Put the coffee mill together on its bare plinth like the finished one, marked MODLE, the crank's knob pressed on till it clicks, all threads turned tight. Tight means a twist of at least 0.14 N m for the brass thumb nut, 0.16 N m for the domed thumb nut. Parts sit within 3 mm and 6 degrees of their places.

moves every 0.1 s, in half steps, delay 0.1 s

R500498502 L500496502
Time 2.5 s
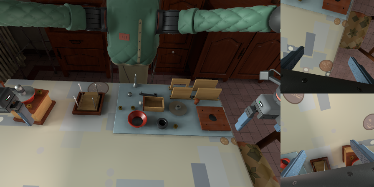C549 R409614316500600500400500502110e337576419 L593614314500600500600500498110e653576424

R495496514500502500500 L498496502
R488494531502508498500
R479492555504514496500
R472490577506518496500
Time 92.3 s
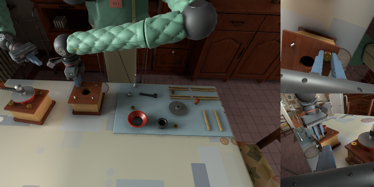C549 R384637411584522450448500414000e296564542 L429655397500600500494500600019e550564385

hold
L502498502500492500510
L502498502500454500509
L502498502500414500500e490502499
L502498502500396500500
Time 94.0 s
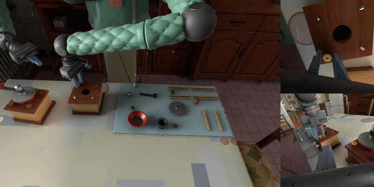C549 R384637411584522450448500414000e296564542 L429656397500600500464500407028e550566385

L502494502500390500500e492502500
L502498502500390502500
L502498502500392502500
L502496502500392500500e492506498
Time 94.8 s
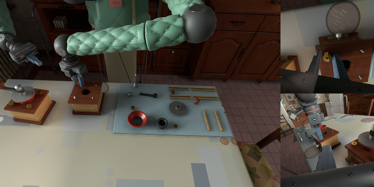C549 R384637411584522450448500414000e296564542 L429656397500600500596500472028e551567385

L502494502500392500500e494506498
L502498502500392500500
L500498502498392500500e494506500
L500500502498392500500
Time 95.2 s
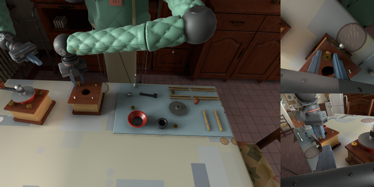C549 R384637412584522450448500414000e296563542 L430655397500600500585500553028e551568385

L500494502500400502500e494508500
L502494502500434502500
hold
hold
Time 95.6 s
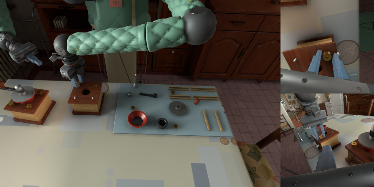C549 R384637411584522450448500414000e296564542 L429655397500600500542500591028e551569385

hold
L502496502500546500487
L502498502500592500500
L502498502500606500500e488496499
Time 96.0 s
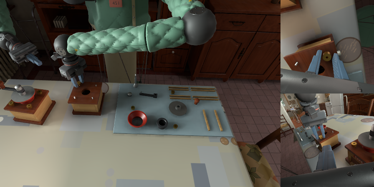C549 R384637411584522450448500414000e296564542 L429655397500600500562500578028e551569385

L502496502500608500500
L500496502500610500500
L502496502500610500500e490498499
L502496502500608500496
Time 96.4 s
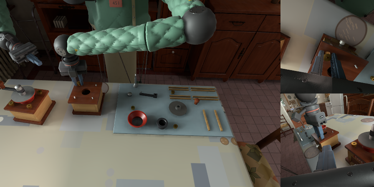C549 R384637411584522450448500414000e296564542 L429656397500600500600500507018e551569385

L502496502498608500500e490498499
L502496504500608500500
L502496504500608500500e488500499
L502496502500612500500
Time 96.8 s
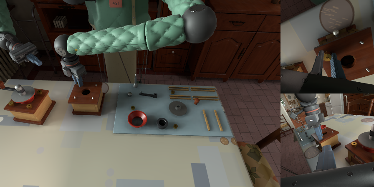C549 R384637411584522450448500414000e296564542 L429656397500600500573500432018e551567385

L500496502500610500500e490498499
L500496502500608500500
L502496502500608500500e490498499
L502496502500608500500
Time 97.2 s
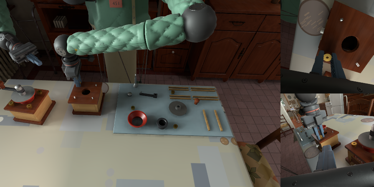C549 R384637411584522450448500414000e296564542 L429656397500600500499500400018e551567385

L502496502500610500500
L502496502498608500500e488502499
L502496502498608500500
L502496502500610500500e490496499
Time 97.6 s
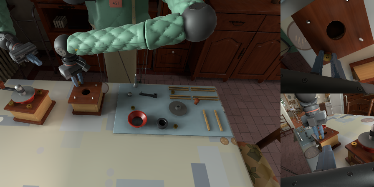C549 R384636411584522450448500414000e296564542 L429656397500600500426500432018e550566385

L502496502500612500500
L502496502500608500500
L502496502500608500500e490500499
L500496502500608500500
